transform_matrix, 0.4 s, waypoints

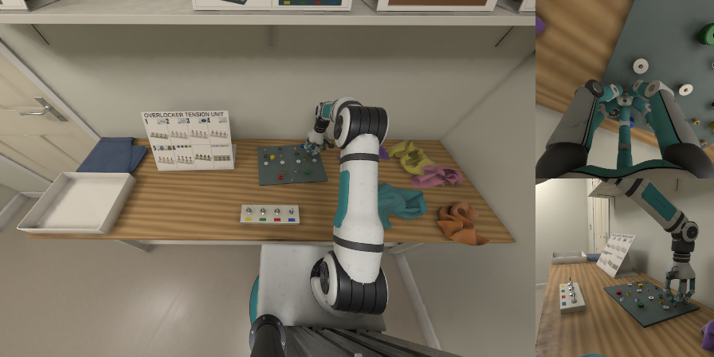R 723 -34 44, 0 0 -100, 34 94 0, 22, tips 0 -19 146, 18 -6 146, 11 15 147, -11 16 146, -18 -6 146. Camera 15 190 782, 56 3 -83, 5 -100 0
matrix: -0.939 0.343 -0.001 0.723 0.343 0.939 0.002 -0.034 0.001 0.001 -1.000 0.044; gripper: 0.022; thumb: 0.000 -0.019 0.146; index: 0.018 -0.006 0.146; middle: 0.011 0.015 0.147; ring: -0.011 0.016 0.146; little: -0.018 -0.006 0.146

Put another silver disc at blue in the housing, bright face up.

matrix: -0.939 0.343 -0.001 0.706 0.343 0.939 0.002 -0.028 0.002 0.001 -1.000 0.086; gripper: 0.008; thumb: 0.000 -0.016 0.145; index: 0.013 -0.005 0.144; middle: 0.008 0.011 0.144; ring: -0.009 0.012 0.144; little: -0.013 -0.004 0.143
